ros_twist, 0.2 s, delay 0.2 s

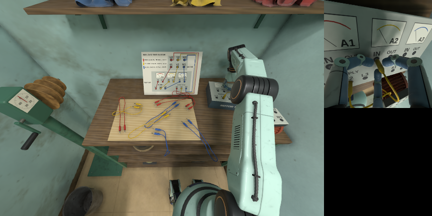R 594 -288 998, -20 -34 -92, -53 -75 39, 21, tips 0 -19 132, 16 9 133, -16 9 133. Base. Camera 47 209 1521, 60 -1 -80, -1 -100 0

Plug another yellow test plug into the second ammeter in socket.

twist: {linear: {x: -0.006, y: -0.006, z: 0.011}, angular: {x: 0.35, y: -0.17, z: 0.00}}
gripper: {position: 0.021}
thumb: {thumb_x: 0.000, thumb_y: 0.000, thumb_z: 0.000}
index: {index_x: 0.000, index_y: 0.000, index_z: 0.000}
middle: {middle_x: 0.000, middle_y: 0.000, middle_z: 0.000}
cmd_vel: {linear: {x: 0.000, y: 0.000}, angular: {z: 0.00}}
